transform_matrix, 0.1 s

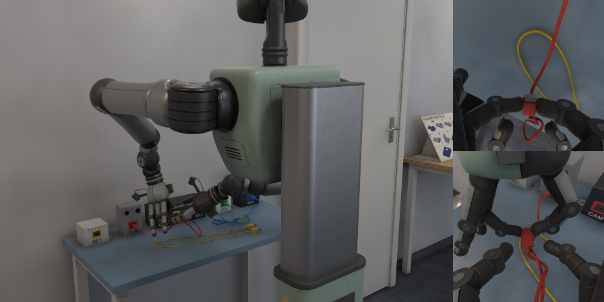R 501 36 888, 64 55 -54, 65 -76 1, 36, tips 0 -28 145, 23 100 132, 0 26 146, -23 102 129. L 526 62 867, -20 -17 -96, 64 -76 0, 12, tips 0 17 129, 23 -78 145, 0 -13 131, -23 -89 140. Base. Camera -818 795 1423, 79 -58 -20, -59 -80 -1
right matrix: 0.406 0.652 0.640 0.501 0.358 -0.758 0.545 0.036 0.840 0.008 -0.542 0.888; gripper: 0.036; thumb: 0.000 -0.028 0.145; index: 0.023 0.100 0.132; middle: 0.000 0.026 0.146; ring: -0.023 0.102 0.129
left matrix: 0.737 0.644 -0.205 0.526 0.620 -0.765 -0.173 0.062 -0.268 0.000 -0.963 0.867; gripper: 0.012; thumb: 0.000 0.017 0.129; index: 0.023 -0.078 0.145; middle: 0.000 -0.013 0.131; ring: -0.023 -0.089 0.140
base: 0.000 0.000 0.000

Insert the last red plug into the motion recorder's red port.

right matrix: 0.372 0.650 0.663 0.507 0.341 -0.760 0.554 0.042 0.863 0.020 -0.504 0.876; gripper: 0.028; thumb: 0.000 -0.023 0.145; index: 0.023 0.102 0.129; middle: 0.000 0.021 0.146
left matrix: 0.737 0.644 -0.205 0.526 0.621 -0.765 -0.173 0.062 -0.268 0.000 -0.963 0.867; gripper: 0.000; thumb: 0.000 0.012 0.126; middle: 0.000 -0.005 0.127
